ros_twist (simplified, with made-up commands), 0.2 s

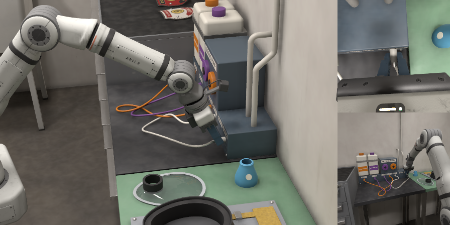R 685 -311 857, 42 -13 -90, -30 -95 0, 14. Base. Camera 9 -1464 1677, 37 80 -48, 90 -44 -4

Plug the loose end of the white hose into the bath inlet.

twist: {linear: {x: -0.008, y: 0.000, z: 0.000}, angular: {x: 0.00, y: 0.00, z: 0.00}}
gripper: {position: 0.000}
cmd_vel: {linear: {x: 0.000, y: 0.000}, angular: {z: 0.00}}
